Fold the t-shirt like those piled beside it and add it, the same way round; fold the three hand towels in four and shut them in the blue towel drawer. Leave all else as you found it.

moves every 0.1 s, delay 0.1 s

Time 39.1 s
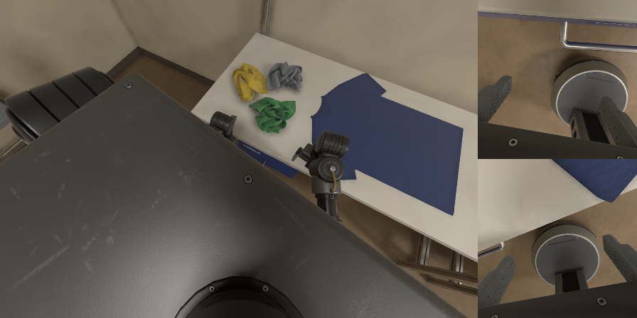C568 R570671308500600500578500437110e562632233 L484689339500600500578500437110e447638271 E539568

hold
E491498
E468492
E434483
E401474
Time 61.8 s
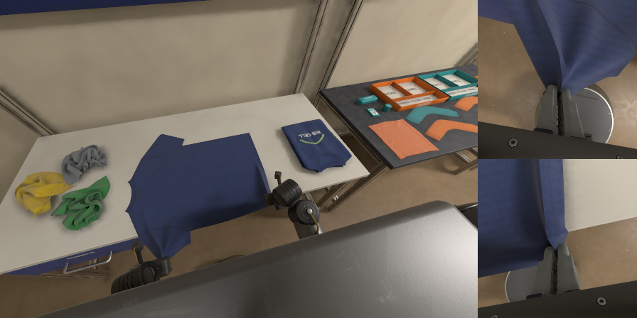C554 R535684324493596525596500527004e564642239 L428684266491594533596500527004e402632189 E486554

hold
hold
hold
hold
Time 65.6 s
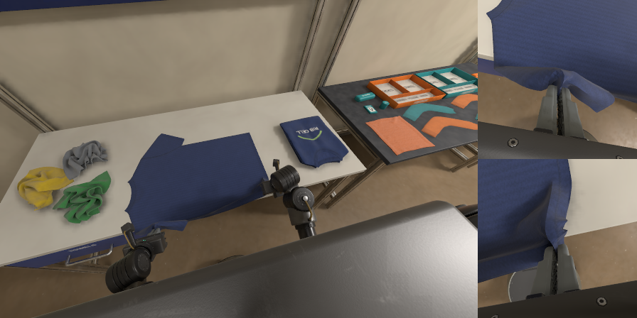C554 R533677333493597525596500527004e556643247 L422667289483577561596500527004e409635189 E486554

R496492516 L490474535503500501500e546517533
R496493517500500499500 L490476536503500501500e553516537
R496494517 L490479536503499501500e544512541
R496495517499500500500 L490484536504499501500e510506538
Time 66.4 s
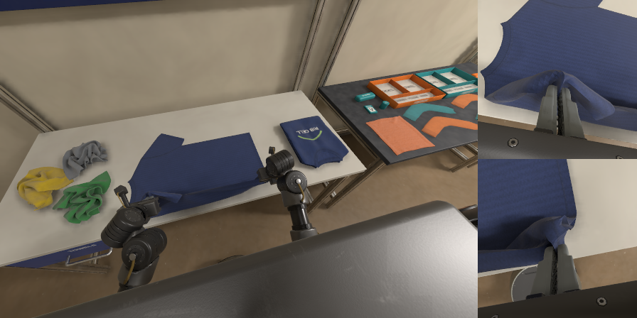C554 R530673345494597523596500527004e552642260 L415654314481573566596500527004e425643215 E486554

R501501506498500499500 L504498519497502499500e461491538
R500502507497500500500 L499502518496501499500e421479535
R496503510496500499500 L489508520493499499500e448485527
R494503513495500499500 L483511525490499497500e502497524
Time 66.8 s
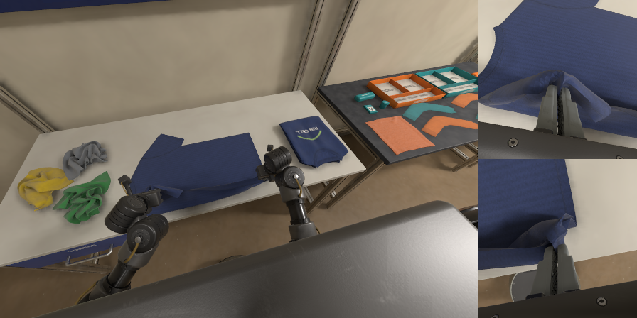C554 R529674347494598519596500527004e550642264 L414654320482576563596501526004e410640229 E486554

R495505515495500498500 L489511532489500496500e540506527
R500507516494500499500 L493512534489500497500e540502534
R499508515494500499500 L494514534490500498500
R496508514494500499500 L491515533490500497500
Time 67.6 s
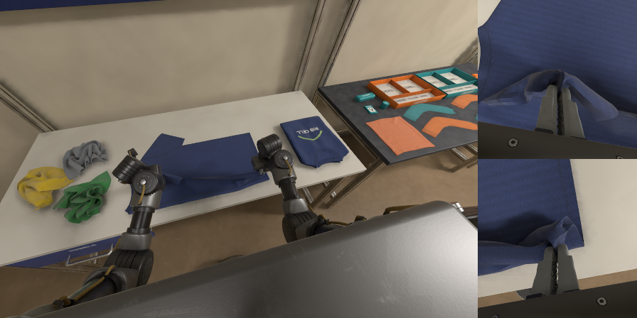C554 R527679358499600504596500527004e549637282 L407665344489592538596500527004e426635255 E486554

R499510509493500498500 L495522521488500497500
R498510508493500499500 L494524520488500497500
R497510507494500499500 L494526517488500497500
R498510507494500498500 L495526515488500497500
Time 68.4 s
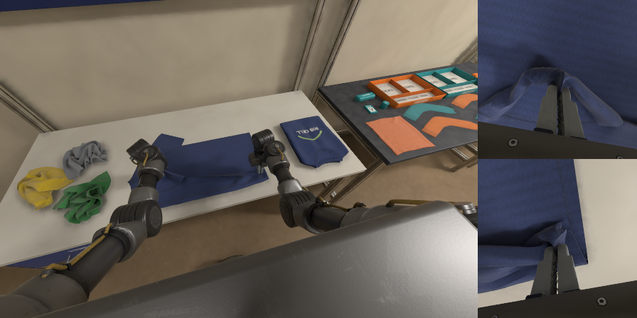C554 R526687363503599488596500527004e546631295 L403684356497600509596500527004e431618282 E486554

hold
hold
R500500500
hold
L500500500
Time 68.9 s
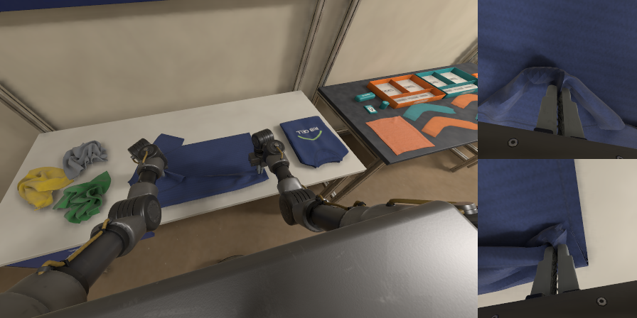C554 R526688364503599486596500527004e546630297 L403685357498600507596500527004e430616285 E486554

hold
Le494506494
Le490511488
Le487512486
L499500500500500499500e487510487
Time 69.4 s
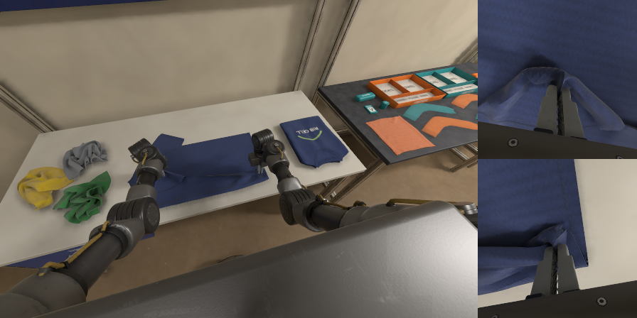C554 R526688364503599486596500527004e546630297 L403685357497600507596501527004e428618283 E486554

Le488507490
Le489506492
Le489504493
R500500500 Le488502495
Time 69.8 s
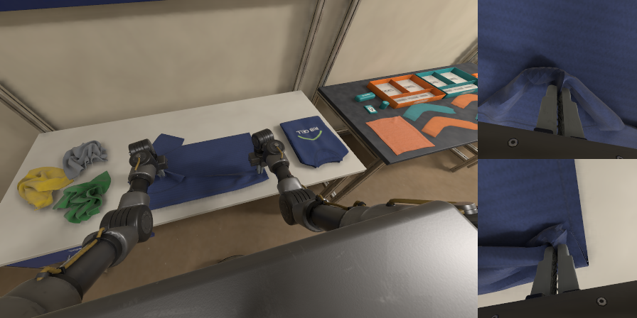C554 R526687364503599486596500527004e546630297 L403685357498600506596500527004e424621279 E486554

Le488499497
Le488497499
Le487496501
Le487494503
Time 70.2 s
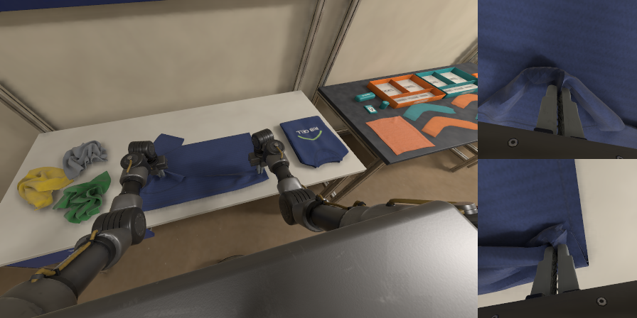C554 R526687364503599486596500527004e546630297 L403685357498600507596500527004e419621278 E486554

L500498499e489495502
R500498498501500500500 L501496496501500500500e495501496
R501496496502500500500 L502492493503500501500
R502492492503500501500 L504486488505500501500
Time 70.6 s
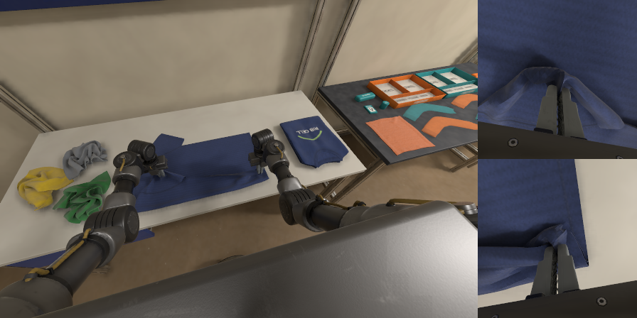C554 R526687363503599487596500527004e546630297 L403684356498600507596500527004e415620278 E486554

R503489490505500501500 L505480483508500502500
R504486487507500502500 L506475477510500503500
R505485484508500502500 L507472473512500503500
R505486483508500502500e497511472 L508471472512500503500
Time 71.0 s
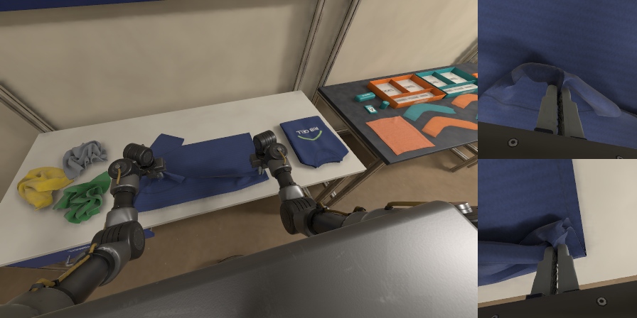C554 R527683360502600493596500527004e547634290 L405677351495598517596500527004e420628267 E486554

R505488484508500502500 L508473471513500504500
R504490484507500502500 L508476472513500504500
R505492483507500502500 L508478471513500503500
R504495483508500502500 L508480471512500503500
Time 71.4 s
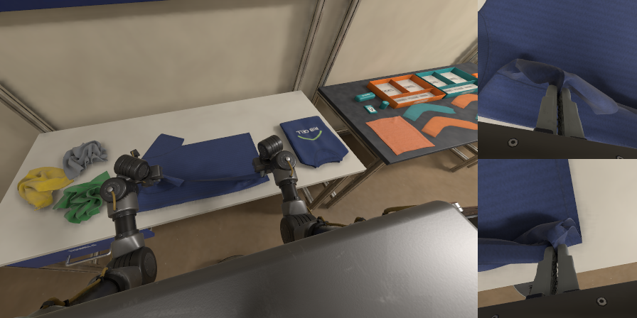C554 R528678354499600504596500527004e546638279 L408667340490594534596500527004e429637252 E486554

R505497482508500502500 L509482469511500503500
R505498480507500502500 L510483467511500503500
R506499478507500502500 L511484465511500503500
R506499478507500502500 L510485464511500503500e501506449
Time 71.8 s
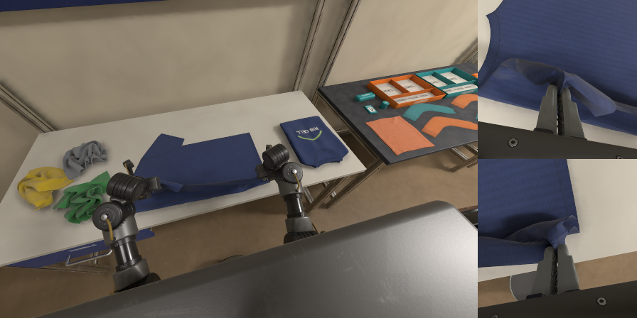C554 R530677347496599514596500527004e548641267 L411659328487587548596500527004e436642236 E486554

R505499480507500502500 L508487468510500503500e482503451
R504499485505500502500 L505491476509500502500e460500459
R503500490504500501500 L505491487508501502500e425492473
R501500493504500501500 L507495492507501501500e398479492
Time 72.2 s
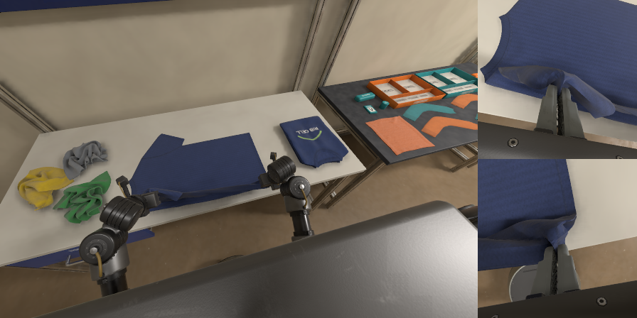C554 R532676339493597523596500527004e551643255 L414654316482579559596501528004e429643218 E486554

R501500495504500501500 L510497496506502500500e386465518
R501500497503500501500 L504503495503501500500e406460531
R500500500 L501504502500501499500e476488513
R500501502499500500500 L495507504496500499500e549522483
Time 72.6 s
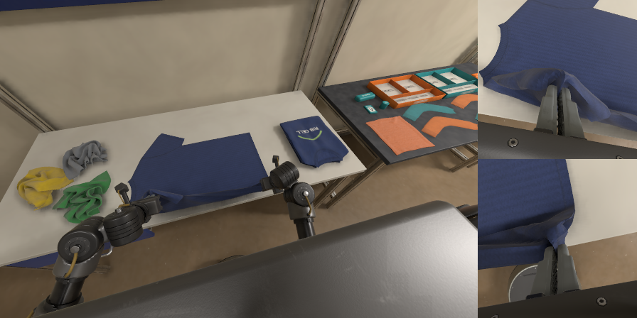C554 R533676337492596528596500527004e554643250 L418651313482573566596500526004e391632221 E486554

R500501503498500500500 L495508506495499499500e593538475
R500501503498500500500 L493506505495498500500e596528489
R499503507497500499500 L491508514493499499500e579517513
R497505512496500499500 L490513524491499498500e555506532
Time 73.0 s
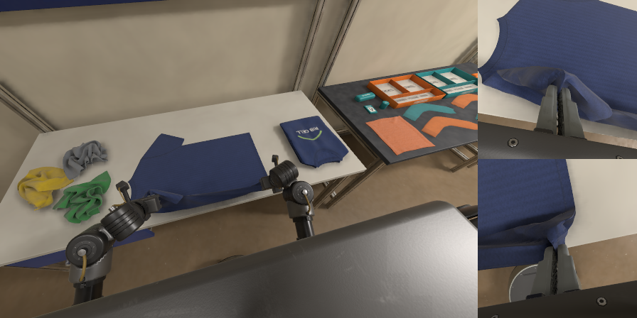C554 R533676338492596526596500527004e552643252 L415654315483577562596500526004e416641216 E486554

R496505515495500498500 L489517532490500498500e525500544
R496506514495500498500 L489518534490500498500e503497546
R496505511495500498500 L491519530490500498500e497495543
R497504509495500499500 L493518526490500497500e498493541
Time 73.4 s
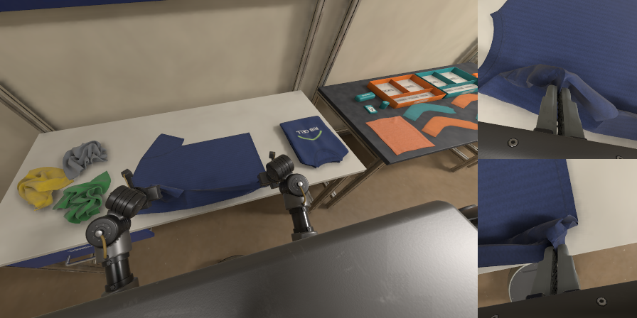C554 R532679342495598520596500527004e552642259 L412661325486584552596500527004e431643229 E486554

R498504507495500499500 L495517521488500496500
R499504506495500499500 L496516518485500496500
R499506505495500499500 L497516516483500496500
R499506505495500499500 L496516515483500496500
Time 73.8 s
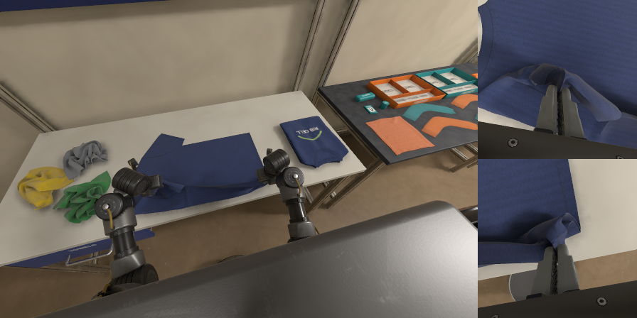C554 R531680346496599514596500527004e550642266 L409668334490592537596500527004e432639246 E486554

R498506505495500499500 L496517514483500495500
R499505504495500498500 L496517513483500495500
R500505503495500498500 L497517511483500495500
R500506503495500499500 L498516510484500496500
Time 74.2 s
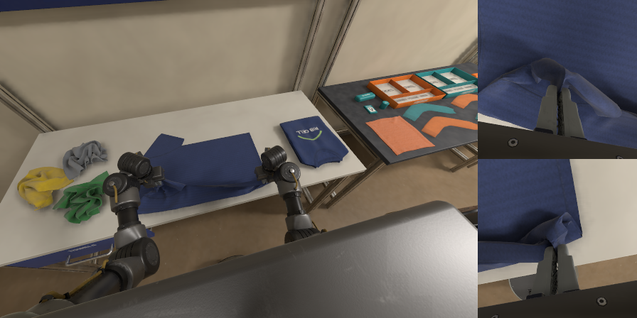C554 R530683347498600507596500527004e549641271 L408675340496599515596500527004e428633261 E486554

R500506503495500499500 L498516510484500496500
R499506502495500499500 L497515509484500496500
R500505501496500499500 L498514506486500496500
R500505500497500499500 L499511504489500497500
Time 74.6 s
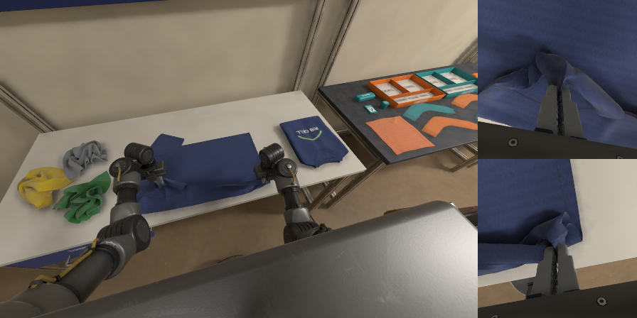C554 R530685349500600500596500526004e548639275 L407681344502600493596500527004e421624275 E486554

R501503500498500499500 L499508502492500498500
R500502500 L500504501495500499500
R500501500499500500500 L500502500
L500501500
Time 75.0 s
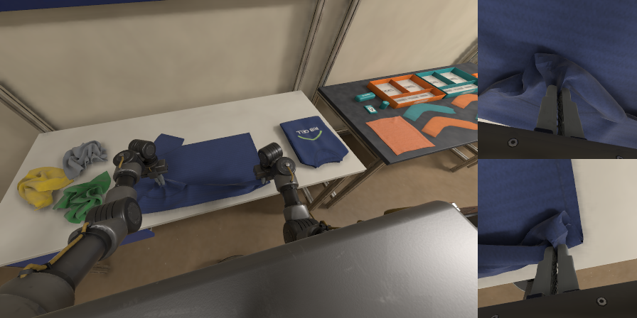C554 R530687349501600497596500526004e548639277 L406685345505598480596500527004e417616283 E486554

hold
hold
hold
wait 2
R500500500500500500540 L500500500500500500540
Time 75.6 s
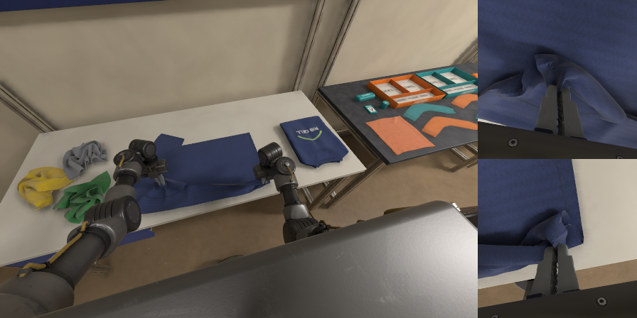C554 R530687349501600496596500526004e548639277 L406685345505598480596500527004e416615283 E486554

R500500500500500500540 L500500500500500500540
R500500500500500500540 L500500500500500500540
R500500500500500500534 L500499500500500500533
hold
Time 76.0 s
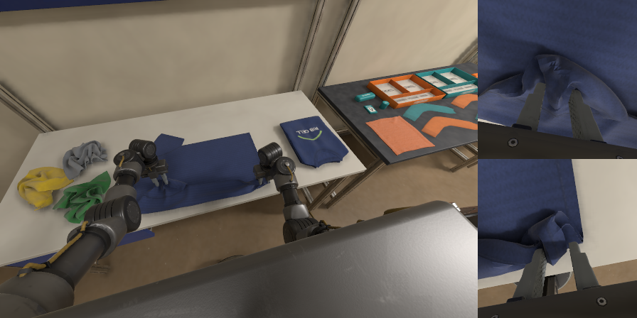C554 R530687349501600496596500526037e548639277 L406685345505598480596500527038e416615283 E486554

hold
hold
hold
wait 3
R500497500502500500500 L500499500502500500500
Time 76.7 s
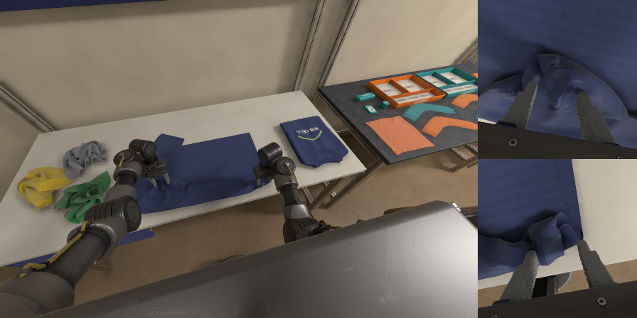C554 R530687349501600496596500526050e548639277 L406685345505598480596500527050e416615283 E486554

R500495501504500501500 L499497501505500501500
R500490502507500502500 L498493502510500502500
R500486504510500503500 L497488503514500504500
R500482507514499504500 L496484502517500505500
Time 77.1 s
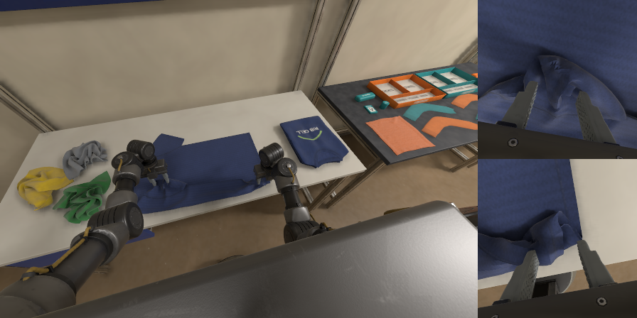C554 R530684349499600503596500526050e549639275 L406683345503599489596500527050e418619280 E486554

R500480508515499504500 L494482502519500505500
R501478511515500504500 L492480502520500505500
R503478514515500504500 L488478501520500505500
R510478521515500504500 L479476498520500506500
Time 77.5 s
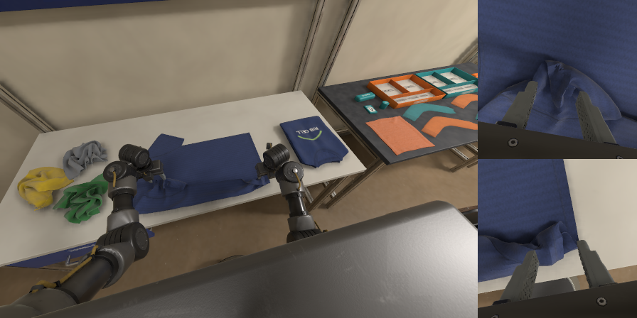C554 R530676353494597522596500527050e550641270 L403676346496599514596500527050e421628268 E486554

R517477528515500504500 L470474495520500506500e493514472
R523477533515501504500 L462474493519500505500e491511475
R524479534513500504500 L460475492517500504500e492508479
R521484528510500503500 L467481492513500503500e495505484
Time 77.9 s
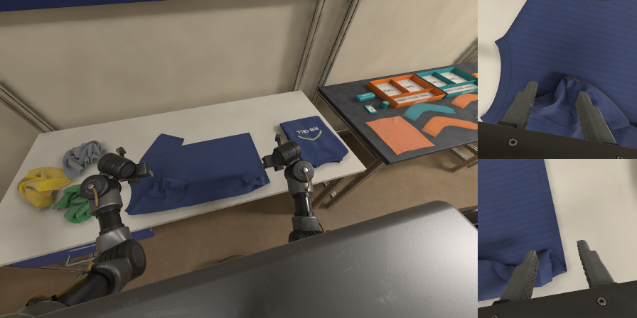C554 R537668364489591541596500527050e552641269 L392666344489592539596500527050e420634258 E486554

R514489519507500502500 L477487494509500502500e497503490
R507495509 L488494497e498502496
R503498503 Le499501499
L500499500500500501500
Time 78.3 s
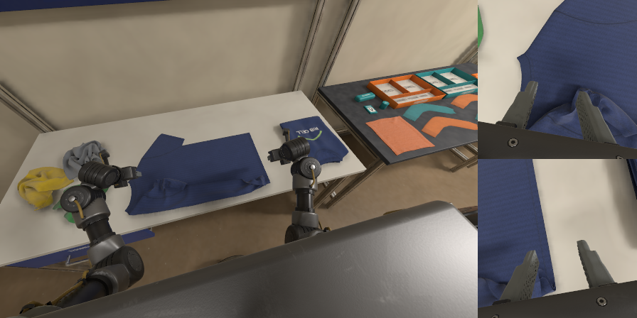C554 R542664371486587548596500527050e549640272 L384661342487587548596499527050e419635253 E486554

hold
L500500500
hold
R500500499 L500501499
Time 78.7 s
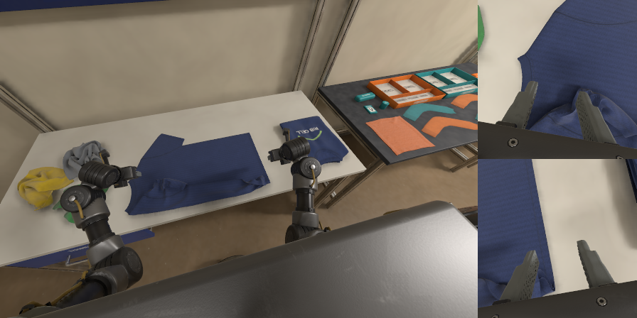C554 R542664371487587548596500527050e549640272 L384661342486587548596500527050e418635253 E486554

R499501497 L500503498499500499500
R497503493499500500495 L499508495497500499494
R495504488497500499500 L499513492495500499500
R492506483496500499489 L498518489493500498488
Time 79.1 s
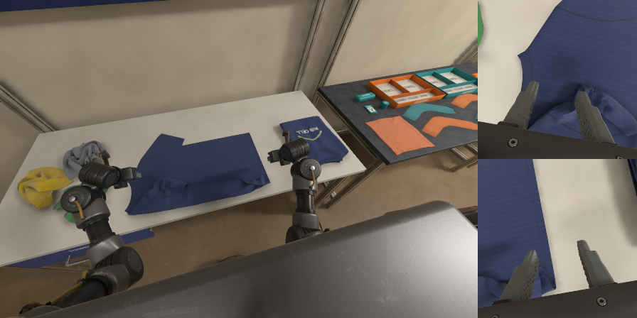C554 R541665369487587547596500527045e549640271 L383663341487588546596500527044e419635253 E486554

R490508480496500499500 L498523486492500498500
R490510478495500499495 L498525485491500497493
R490511477495500499500 L497526483490500497500
R489511477495500498494 L498524485489500497492
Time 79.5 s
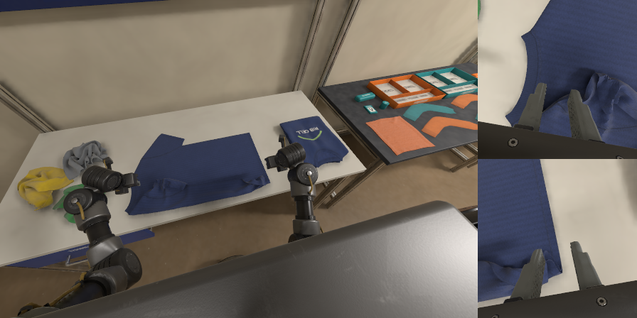C554 R538668361488590542596500527034e551641267 L382672336490593536596500527029e418635252 E486554

R489512477495500498500 L498523487489500497500
R490511479494500499494 L499521489489500498493
R490511480494500499500 L500519490490500497500
R490511482495500499500 L500517491491500498500
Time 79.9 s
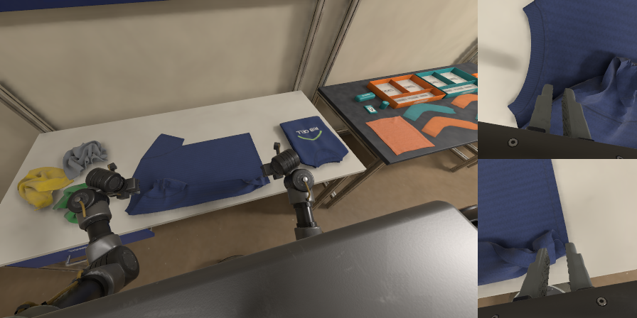C554 R533672353490593535596500526022e554642262 L382681331494597522596500526014e416635253 E486554

R491511483496500499500 L501516494494500498500
R491512484496500499497 L501515495496500499500
R491511485496500499500 L501514496497500499500
R492512485 L500512496
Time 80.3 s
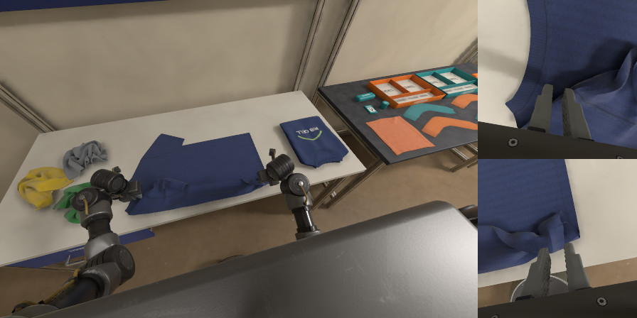C554 R530677346492595530596500526019e556643259 L382687328496599514596500527014e413634254 E486554

R492512486497500500500 L500511497498500500500
R493511488497499499500 L501510497498500500500
R494508491497500499500 L501507498498500499500
R496507494498500500497 L500505499498500499500
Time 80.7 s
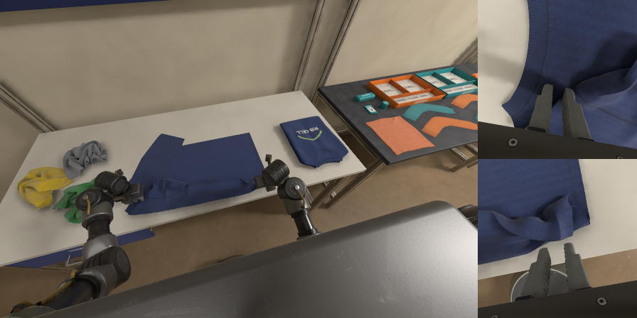C554 R527681341493596527596500527019e559643257 L382692327496599511596500527014e411633253 E486554

R497505496499500500497 L500503500
R498503498499500500500
R499501499
hold
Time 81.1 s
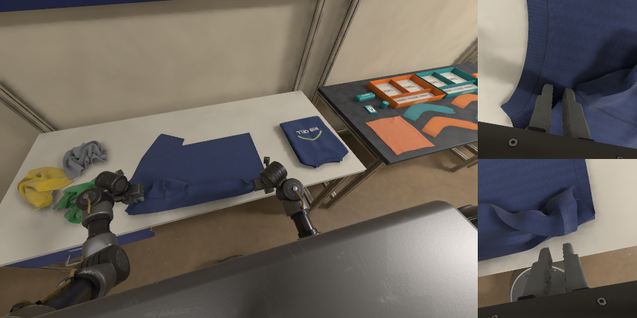C554 R526683340493597525596500527016e560643257 L382692327497599510596500527013e410633254 E486554

hold
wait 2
L500502499
L500502497
L501501494
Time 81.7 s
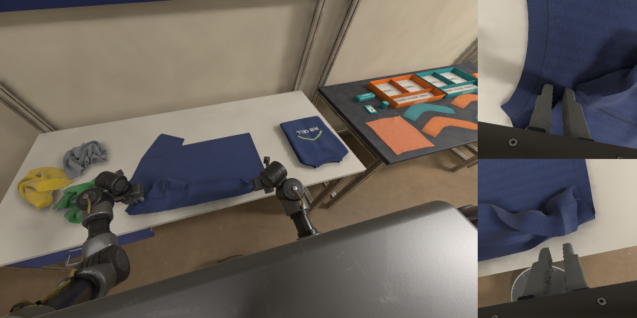C554 R526683340493597525596500526016e559643257 L382692327497599510596500527014e410633254 E486554

L501501492
L502502490
L502502489
L502502489
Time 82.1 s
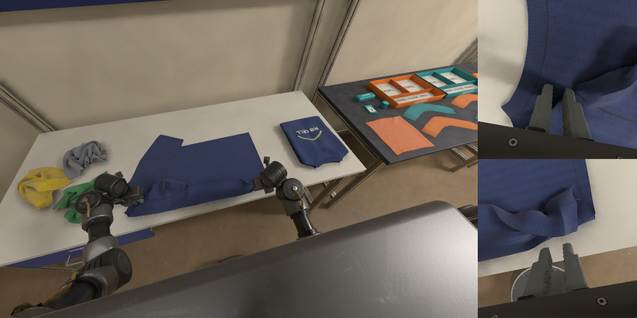C554 R526683340493597525596500526016e559643257 L383692324497599510596500527014e412634252 E486554

L502502489
L501502489
L502502489
L501501489499500500497
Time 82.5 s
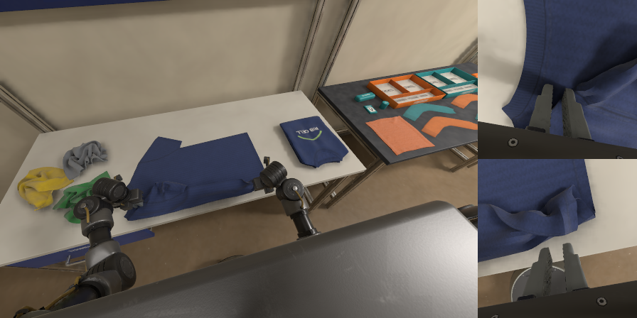C554 R526683340493597525596500526016e559643257 L383692321497599510596500527014e414636249 E486554

L502502490499500500493
L501502492500500500505
L501502495500500500510
hold
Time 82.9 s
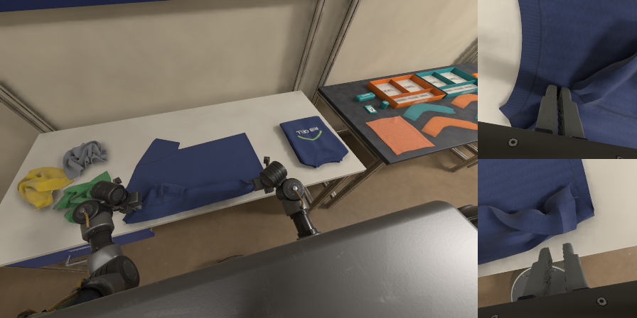C554 R526683340493597525596500526016e559643257 L384692317497599510596500527012e417637247 E486554

L500502499499500500496
hold
hold
hold
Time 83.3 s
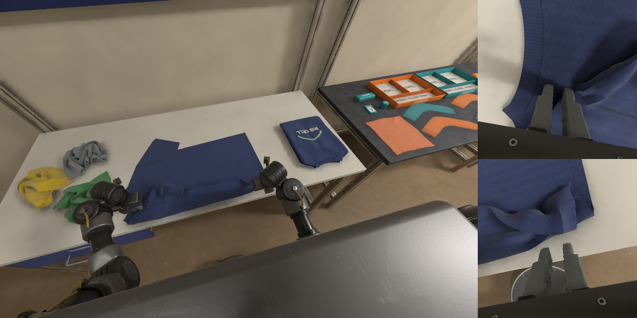C554 R526683340493597525596500526016e559643257 L384692317498600510596500527012e417637247 E486554

hold
R500501499501500500500 L501494500502500501503
R500502499502500501500 L503486500505500502510
R502504498503500501500 L506476502510500503500
R503505498504500501500 L510472502513500504509
R504506497505500501500 L514479503515500505500
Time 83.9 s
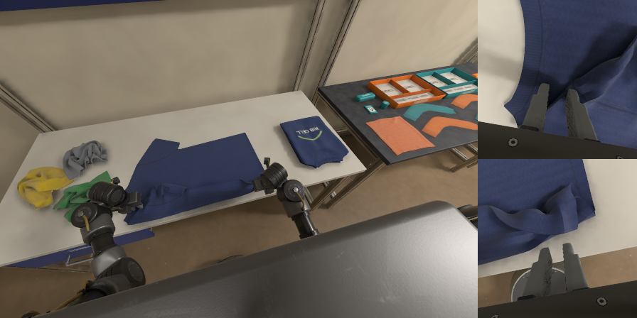C554 R526683339493596527596500526016e562643256 L385688317496599516596500527022e422638246 E486554

R503506498506500502500 L518489504516500505505
R502507497506500502500 L522497506517500505500
R501507497506499502500 L527498508517500504505
R502506497505499502500 L532499508517501504500
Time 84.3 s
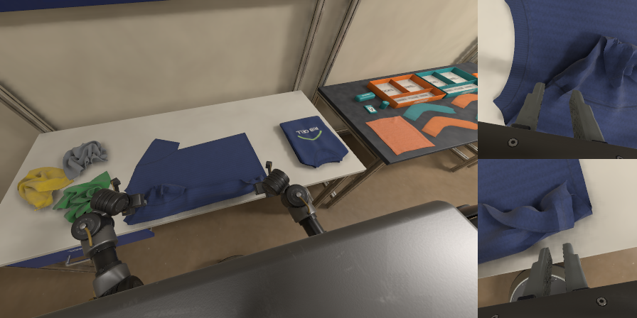C554 R527686338491594534597500526016e572643255 L391682319489593536596501527033e423642233 E486554

R503506497505500502500e533493507 L535498508516501503500
R503506498 L530499506513501503500
R502504498503500501500 L521500504509500502500
R500502499 L510501502
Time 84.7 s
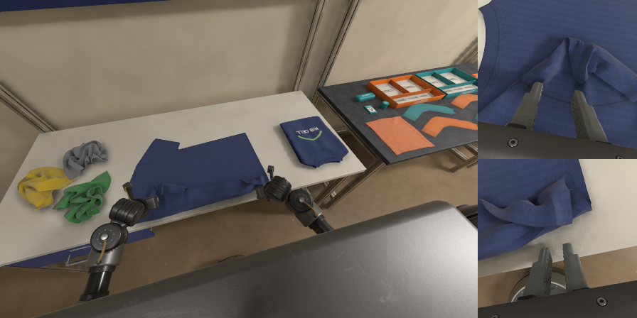C554 R528688337489591540596500526016e585640258 L403681322485583553596501527038e408639216 E486554

L503501500502500500503
hold
R500500500
hold
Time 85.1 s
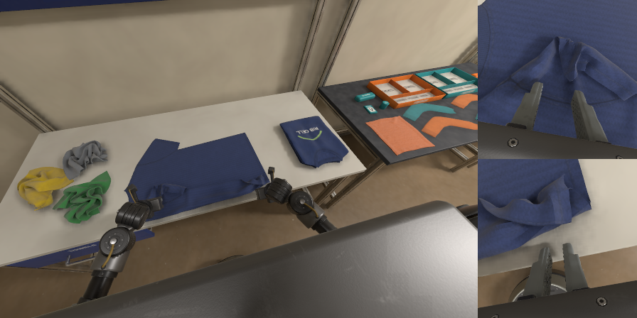C554 R528689337489591541596500527016e588639258 L406681323484581556596500527039e406639214 E486554

hold
hold
R500500502 L500500501
R499500504501500500500
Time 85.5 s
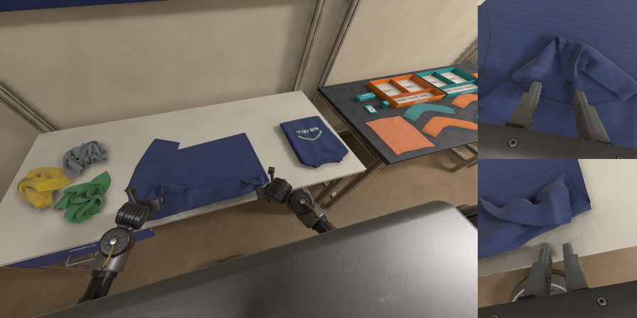C554 R528689337488591541596500527016e587639258 L406681323484581557596500527041e406639214 E486554

R498501507502500500500 L501501502501500500497
R498502510503500501500 L502501503
R498502514504500501500 L502502505
R497502517504500501500 L503502507501500501500
